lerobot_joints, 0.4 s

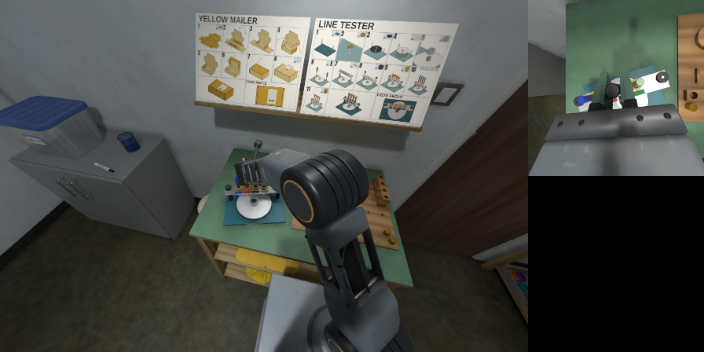R joints -44 33 102 -81 27 107, 531 339 220, 74 8 -67, 12 -99 0, 15. Torso joints 548. Base. Camera 16 184 774, 65 15 -74, 22 -98 0
{"j1.pos": -44.2, "j2.pos": 32.5, "j3.pos": 102.0, "j4.pos": -81.3, "j5.pos": 27.3, "j6.pos": 107.4, "grip.pos": 16, "t1.pos": 547.6, "forward.pos": 0.0, "left.pos": 0.0, "turn_left.pos": 0.0}

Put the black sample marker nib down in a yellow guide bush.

{"j1.pos": -44.4, "j2.pos": 37.2, "j3.pos": 102.4, "j4.pos": -91.6, "j5.pos": 27.2, "j6.pos": 118.9, "grip.pos": 7, "t1.pos": 547.5, "forward.pos": 0.0, "left.pos": 0.0, "turn_left.pos": 0.0}
